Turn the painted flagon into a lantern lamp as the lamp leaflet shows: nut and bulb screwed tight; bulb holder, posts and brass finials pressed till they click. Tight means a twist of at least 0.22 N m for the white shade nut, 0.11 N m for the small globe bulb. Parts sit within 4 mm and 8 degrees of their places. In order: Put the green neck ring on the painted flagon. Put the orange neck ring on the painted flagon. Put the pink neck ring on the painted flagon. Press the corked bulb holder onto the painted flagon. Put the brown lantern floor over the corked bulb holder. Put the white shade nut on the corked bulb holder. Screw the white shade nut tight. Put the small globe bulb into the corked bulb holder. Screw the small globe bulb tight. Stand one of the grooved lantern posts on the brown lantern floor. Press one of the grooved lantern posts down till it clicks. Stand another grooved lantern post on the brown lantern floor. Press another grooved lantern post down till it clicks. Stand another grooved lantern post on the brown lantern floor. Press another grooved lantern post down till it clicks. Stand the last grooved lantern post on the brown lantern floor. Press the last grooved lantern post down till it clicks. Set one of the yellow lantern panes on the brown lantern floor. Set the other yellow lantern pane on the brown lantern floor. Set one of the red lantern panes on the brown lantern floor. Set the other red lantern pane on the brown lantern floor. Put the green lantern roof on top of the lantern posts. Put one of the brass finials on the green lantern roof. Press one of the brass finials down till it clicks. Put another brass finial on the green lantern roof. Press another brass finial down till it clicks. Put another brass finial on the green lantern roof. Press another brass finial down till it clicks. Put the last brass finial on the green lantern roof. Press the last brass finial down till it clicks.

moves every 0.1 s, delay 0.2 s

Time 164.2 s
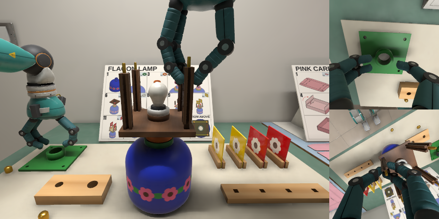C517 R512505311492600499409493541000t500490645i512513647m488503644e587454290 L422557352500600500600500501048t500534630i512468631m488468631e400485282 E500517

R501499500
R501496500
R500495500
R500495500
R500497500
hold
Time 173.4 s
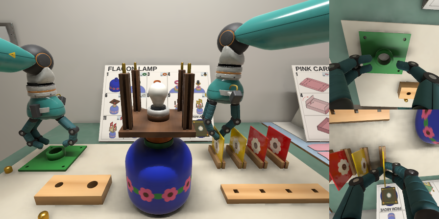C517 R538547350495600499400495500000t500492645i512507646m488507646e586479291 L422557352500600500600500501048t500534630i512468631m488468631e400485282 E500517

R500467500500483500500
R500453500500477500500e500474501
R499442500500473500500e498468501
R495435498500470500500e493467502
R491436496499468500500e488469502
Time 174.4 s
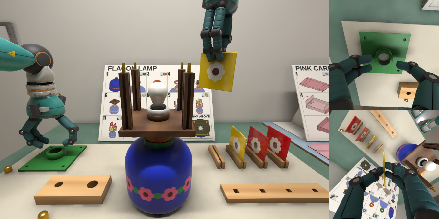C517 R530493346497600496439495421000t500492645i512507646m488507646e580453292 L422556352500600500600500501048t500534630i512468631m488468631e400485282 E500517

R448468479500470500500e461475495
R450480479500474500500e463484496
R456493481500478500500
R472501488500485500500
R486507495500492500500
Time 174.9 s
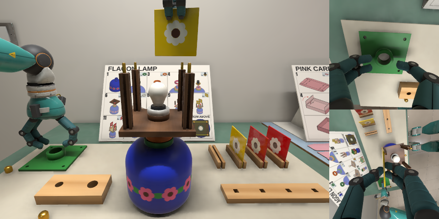C517 R504477336500600495489495401000t500492645i512507646m488507646e560441292 L422557352500600500600500501048t500534630i512468631m488468631e400485283 E500517

hold
R500502500
hold
hold
hold
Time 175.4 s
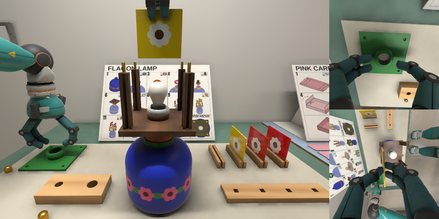C517 R499478333501600495500495400000t500492645i512507646m488507646e554441292 L422557352500600500600500501048t500534630i512468631m488468631e400485282 E500517

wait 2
R499503500499498500500
R499507500499497500500
R499510500499497499500
R499511500
R499511500
R500509500
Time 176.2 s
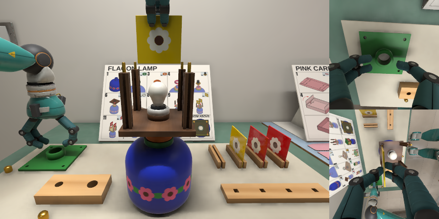C517 R498482333501600493503493400000t500492645i512507646m488507646e554443292 L422557352500600500600500501048t500534630i512468631m488468631e400485282 E500517

R500507500
R500505500
Ri500492496
hold
hold
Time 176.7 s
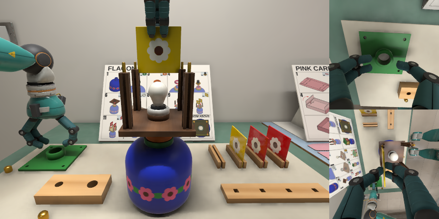C517 R498486333502600493503493400000t500492645i512507646m488507646e555445293 L422557352500600500600500501048t500534630i512468631m488468631e400485282 E500517

hold
R500513500
R500528500
R500537500e508517504
R500537500e508516504
R500531499e506515503
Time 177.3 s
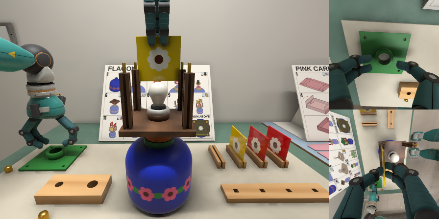C517 R498492333502600493503493400000t500492645i512507646m488507646e556449294 L422557352500600500600500501048t500534630i512468631m488468631e400485282 E500517

R500523499e504512502
R499509500
hold
hold
hold
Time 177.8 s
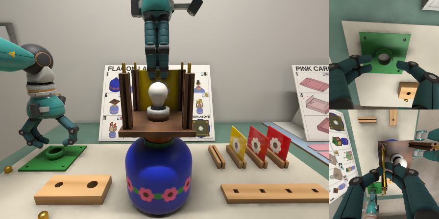C517 R498506333502600493503493400000t500492645i512507646m488507646e559455295 L422557352500600500600500501048t500534630i512468631m488468631e400485282 E500517

Rt500505498i500496499m500496499
R500499499t500499500i500499500m500499500
Rt500498500i500502500m500501500
R500498500t500498500i500503500m500503500
R500491500t500497500i500504500m500504500
R502482500500502500500t500493500i500507500m500508500
R509475503500509500500i500506500
R519474506500518501500t500496500i500505500
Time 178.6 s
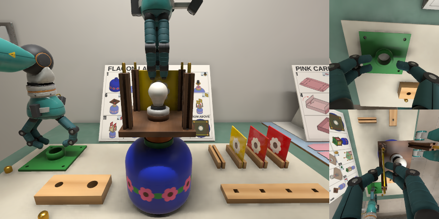C517 R498504333501600493503493400004t500489646i512510646m488509647e559454295 L422557352500600500600500501048t500534630i512468631m488468631e400485282 E500517

R535477511500524501500m500503500
R549483515500528500500
R556494517500530500500e539495494
R557504517500533500500e540499493
R555516516500535500500e539507493
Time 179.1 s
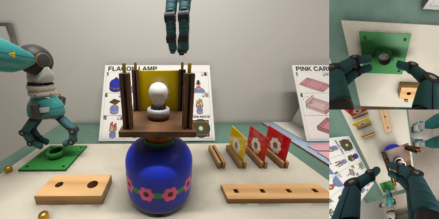C517 R512492337499600494469494405016t500483646i512516646m488516647e569449294 L422557352500600500600500501048t500534630i512468631m488468631e400485282 E500517

R552526516500535500500e536513493
R545535514500534500500e531517493
R538544511501534500500e527520494
R529551508501533500500e522522494
R522554506500530500500e516524496
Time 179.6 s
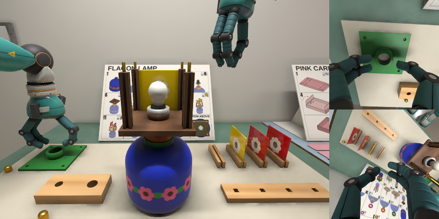C517 R541502346495600496419494442017t500483646i512516646m488516647e589453290 L422556352500600500600500501048t500534630i512468631m488468631e399485282 E500517

R514555505500527500500e510525498
R509554503500522500500e506525499
R504542502501514500500
R502530500501508500500
R501516500
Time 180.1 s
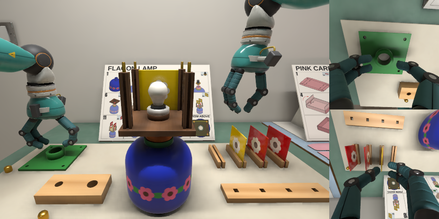C517 R552531349494600499401494492017t500483646i512516646m488516647e596466288 L422557352500600500600500501048t500534630i512468631m488468631e400485282 E500517

R500505500
hold
hold
hold
R499510501500500499500
R499520502
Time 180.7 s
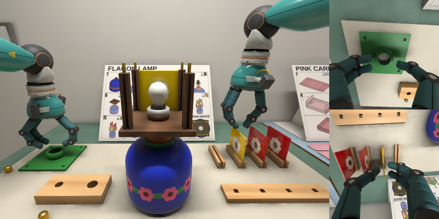C517 R552539349494600500400494499017t500483646i512516646m488516647e597470288 L422557352500600500600500501048t500534630i512468631m488468631e400485282 E500517

R500521502
R500514501
R500507500
hold
hold
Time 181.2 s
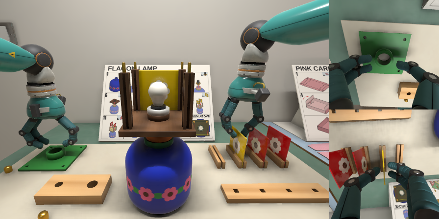C517 R552546350495600500400495499017t500483646i512516646m488516647e595475288 L422557352500600500600500501048t500534630i512468631m488468631e400485282 E500517

hold
R500499500t500506500i500495500m500495500
hold
Rm500495500
R500501500t500506500i500495500m500494500
Rt500505500i500495500m500494500
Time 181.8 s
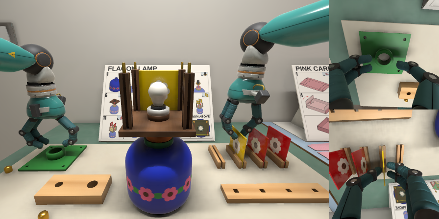C517 R552547350495600500400495499008t500487646i512513646m488513647e595475288 L422557352500600500600500501048t500534630i512468631m488468631e400485282 E500517

R500501500t500505500i500495500m500494500
Rt500501500i500495500m500497500
Rt500504498i500498499m500497498
R500501500t500508496i500496498m500494497
Rt500512494i500494496m500492496
Ri500493496
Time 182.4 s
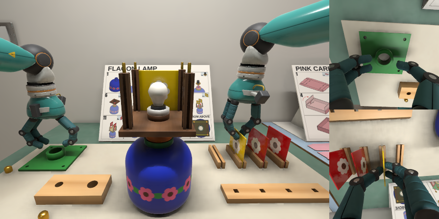C517 R552547350495600500400495499000t500491646i512508647m488508647e595475289 L422557352500600500600500501048t500534630i512468631m488468631e400485282 E500517

R500499500t500511495m500491496
R500492500
R500484500
R500477500
R499470499e501482500
R497457498e501475500
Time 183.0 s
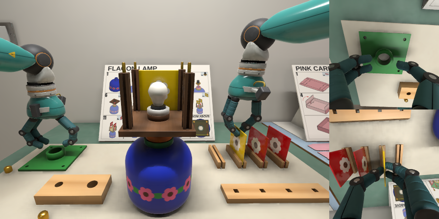C517 R552544350495600500400495499000t500493645i512508646m488508647e595473288 L422557352500600500600500501048t500534630i512468631m488468631e400485282 E500517

R495445496e500472500
R490441493499501500500e498472499
R485440489e496471498
R480441485e494471498
R477444482499499500500e492472498
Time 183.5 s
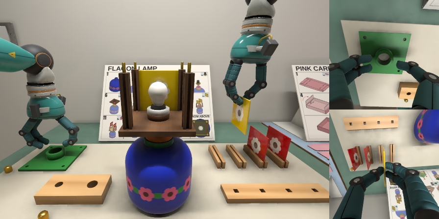C517 R549520348495600500400495499000t500493645i512508646m488508647e596461288 L422557352500600500600500501048t500534630i512468631m488468631e400485282 E500517

R472447479499495500500
R467451476500489500500
R463456473500478500500
R460460470500468500500
R457466468499462500500
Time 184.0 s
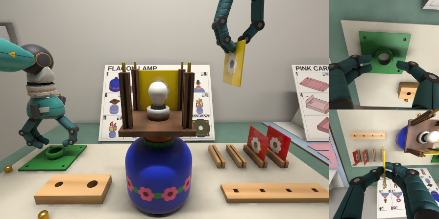C517 R536490338495600500400495492000t500493645i512508646m488508647e591446287 L422557352500600500600500501048t500534630i512468631m488468631e400485282 E500517

R455472466499458500500e472479501
R452481464500455500500e471478499
R452489464500454500500e468488502
R460502469500456500500e473500505
R470515478500459500500e480507506
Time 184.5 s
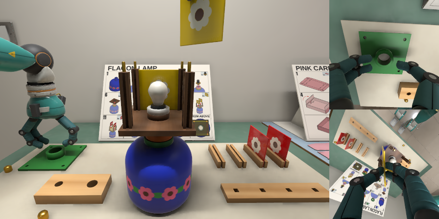C517 R512473320497600497431495428000t500493645i512508646m488508647e577436288 L422557352500600500600500501048t500534630i512468631m488468631e400485282 E500517

R484517488500464500500e489503503
R494514495500471500500e496501501
R499508499500484500500e499502501
Re500502501
hold
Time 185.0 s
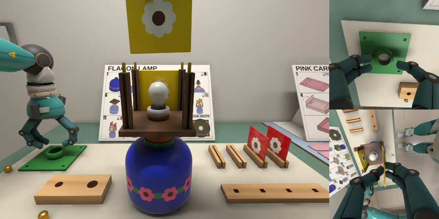C517 R499478310500600495495496400000t500493645i512508646m488508647e568436290 L422557352500600500600500501048t500534630i512468631m488468631e400485282 E500517

R500499501500500501500
R500499500
hold
hold
hold
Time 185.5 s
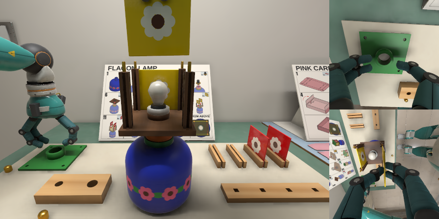C517 R499478310500600495500495400000t500493645i512508646m488508647e568437290 L422556352500600500600500501048t500534630i512468631m488468631e399485282 E500517

R500502501498499500500
R499506501497498501500
R499510501
R499511501
R499511500
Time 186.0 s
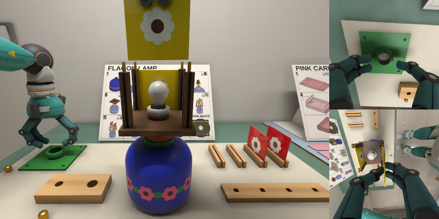C517 R499480310499600493502493400000t500493645i512508646m488508647e568438290 L422556352500600500600500501048t500534630i512468631m488468631e399485282 E500517

R500510500
R500507500
R500504500
R500502500
hold
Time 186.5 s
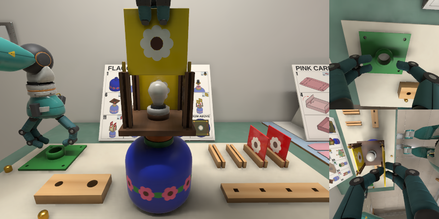C517 R498485310499600493502493400000t500493645i512508646m488508647e569441291 L422556352500600500600500501048t500534630i512468631m488468631e399485282 E500517

R500500500
hold
R500502500
R500514500
R500527499e504511503
R501536499e504515504
R501537500e505518504
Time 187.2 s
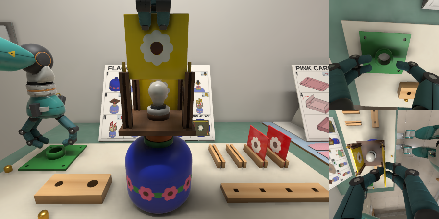C517 R498488310499600493502493400000t500493645i512508646m488508647e569443292 L422556352500600500600500501048t500534630i512468631m488468631e399485282 E500517

R500532500e503516503
R500523500
R500511500
hold
hold
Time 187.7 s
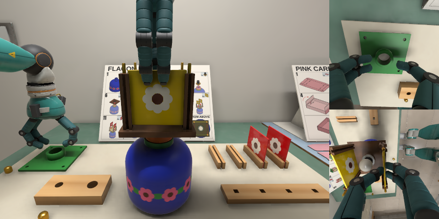C517 R498505310499600493502493400000t500493645i512508646m488508647e571451293 L422557352500600500600500501048t500534630i512468631m488468631e400485282 E500517

R501500500t500508496i500494498m500493497
R501499500t500503499i500498499m500498499
R500499500t500499500i500501500m500501500
R500497500t500498500i500502500m500502500
R500489499t500497500i500503500m500503500
R501479500500502500500t500496500i500504500m500504500
R506470504500509500500t500492500i500506500m500507500
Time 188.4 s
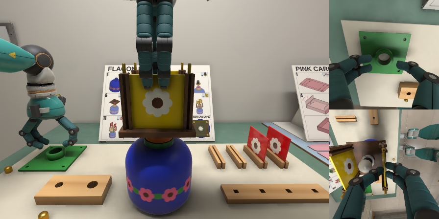C517 R499505310499600493502493400002t500490646i512510646m488509647e571451294 L422557352500600500600500501048t500534630i512468631m488468631e400485282 E500517

R515467509500517500500
R529479517500524500500e522487493
R541498524500528500500e532496492
R548515528500530500500e537507492
R550525530500532500500e536511491
